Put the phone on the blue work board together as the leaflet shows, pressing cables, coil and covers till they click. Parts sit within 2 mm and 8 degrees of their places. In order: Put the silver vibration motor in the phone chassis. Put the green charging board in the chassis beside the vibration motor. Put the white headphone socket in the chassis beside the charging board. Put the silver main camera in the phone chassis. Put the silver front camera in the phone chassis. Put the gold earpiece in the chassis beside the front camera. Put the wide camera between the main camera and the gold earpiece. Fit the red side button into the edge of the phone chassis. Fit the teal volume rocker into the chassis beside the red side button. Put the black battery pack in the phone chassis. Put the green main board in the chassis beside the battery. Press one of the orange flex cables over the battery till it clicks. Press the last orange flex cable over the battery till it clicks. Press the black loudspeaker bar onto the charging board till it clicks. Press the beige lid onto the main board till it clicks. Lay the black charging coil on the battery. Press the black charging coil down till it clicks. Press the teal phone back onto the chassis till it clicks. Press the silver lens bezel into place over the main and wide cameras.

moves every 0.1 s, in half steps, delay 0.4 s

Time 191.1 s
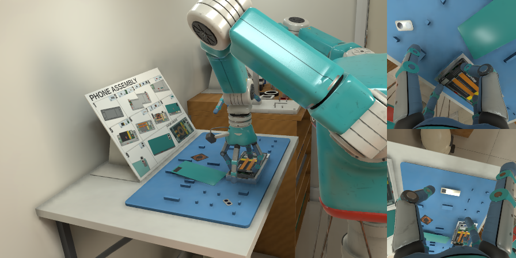C520 R533590547500600500552500415083t500452623i597500608m500549623r405500610e594532586 L526609469500600500409500541051t500532623i576500622m500468623r424500622e515506417

Li505500497r495500497
L502502499t500497500i504500498m500504500
L502506499i504500498r497500498
L502510499t500497501i514500490m500503501r486500490
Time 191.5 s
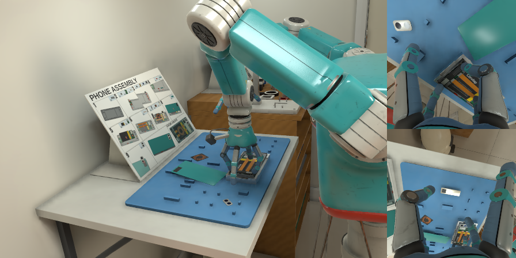C520 R533590547500600500552500415083t500452623i597500608m500549623r405500610e594532586 L526610469500600500409500541051t500532623i578500621m500468623r421500621e515507418

L502514499
L502518499
L502520499t500496500
L502522499
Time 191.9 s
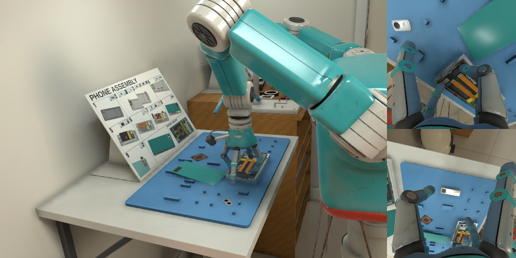C520 R533590547500600500552500415083t500452623i597500608m500549623r405500610e594532586 L526611469500600500409500541042t500528622i584500618m500473622r417500618e515507418

hold
hold
L502516499t500510500m500491501
L502512499t500512500m500489501
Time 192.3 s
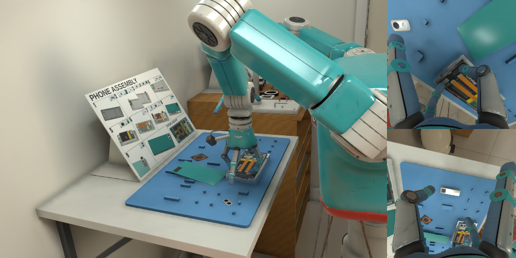C520 R534590547500600500552500415083t500452623i597500608m500549623r405500610e594532586 L526611469499600500409499541041t500527623i596500609m500472622r404500609e515507418

L502504499t500514500m500487501
L502498499t500514501m500486502
L502494499t500510501m500487502
L502492499
L502490499t500499501m500494501
L502488499t500495501m500503500
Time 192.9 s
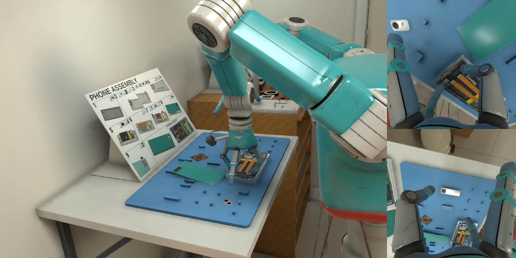C520 R533590547500600500552500415083t500452623i597500608m500549623r405500610e594532586 L526611469500600500409500541050t500533622i596500608m500469622r404500609e515507418

L502486499m500506500
L502486499t500497500
L502490499t500498500
hold
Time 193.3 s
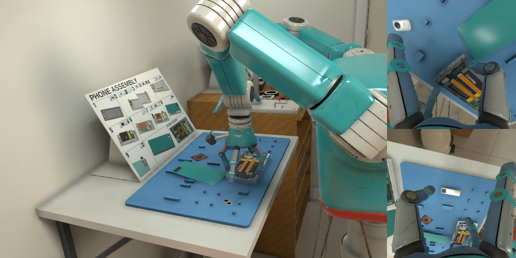C520 R533590547500600500552500415083t500452623i597500608m500549623r405500610e594532586 L526610469500600500409500541071t500542623i596500608m500458624r404500609e515507418

hold
hold
R499504496500510500500t500503500m500496500r499500499 L496484498500506500500
R497512492500522500500t500511500m500488500 L492472496500514500500
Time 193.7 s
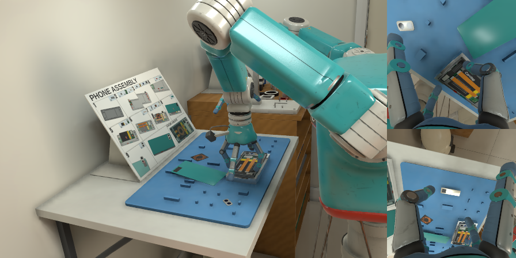C520 R533590547500600500552500415083t500452623i597500608m500549623r405500610e594532586 L526608469500600500409500541060t500537623i596500608m500463624r404500609e515506416

R498518489500538500500t500512500 L483466492500532500500
R499522491501554502500t500512500m500488500 L475466490498548501500
R497528492501564502500t500512500m500488500r498500498e489502495 L467468486501558502500
R497532492500568500500t500512500m500487500e491502497 L463470484501564502500
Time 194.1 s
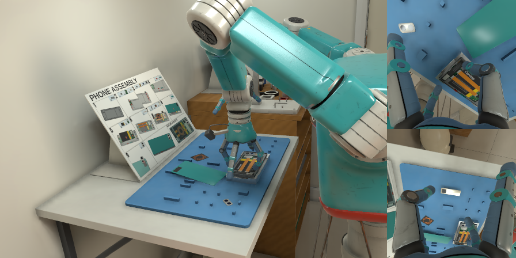C520 R533591546500600500548500412081t500453623i597500608m500547623r405500610e594532586 L526606468500600500410500544059t500536623i596500608m500463624r404500609e515506416

R497534492500566500500t500512500m500487500 L459474482500566500500
R500538493500564500500t500511500m500487500 L457478483500566500500
R501544494500556500500t500509497i499500501m500487495r499500499 L455482482500566500500e483518463
R501544497500544500500t500503500i499500500m500496500r498500498 L453482480498568501500
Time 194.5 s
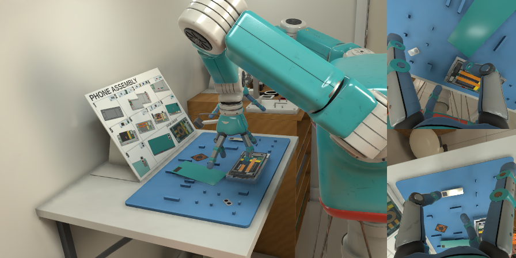C520 R532598544500600501502501400047t500471623i597500608m500531624r406500610e591533585 L519599465500600500437500578059t500536623i596500608m500463624r404500609e510507405

R501536497500524500500t500507498m500490496 L451482477498568501500
R502526499500510500500t500515493i498500502m500479489r501500500 L447482478500568500500
R502514499t500502499i502500498m500497499r497500498 L440484475500566500500
R500510500t500495502i502500498m500506503 L436486473500566500500
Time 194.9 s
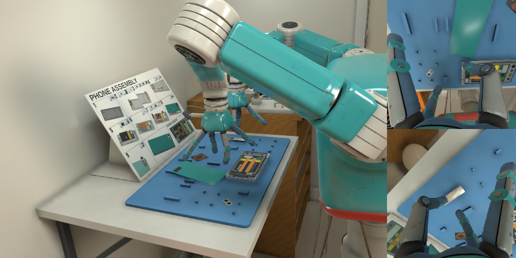C520 R532607543500600501462501407022t500482622i596500609m500517621r407500611e588537585 L509595461500600499481501598059t500536623i596500608m500463624r404500609e506512396

R500506500i503500497m500513507r494500495 L430486470500562500500e491520468
R502502499i503500497r497500497 L424488469500556500500
Rr497500497 L435490471500540500500
Rr499500499 L450492478500522500500
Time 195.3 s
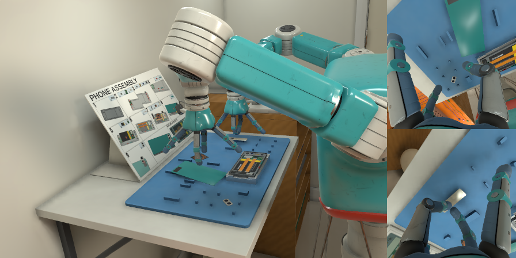C520 R532611543500600501458501409004t500490619i593500611m500507617r408500612e588539585 L498592457500600499524501597059t500536623i596500608m500463624r404500609e503516390

L466494484498510501500
L479496490
L489496495
L497498499501500502500
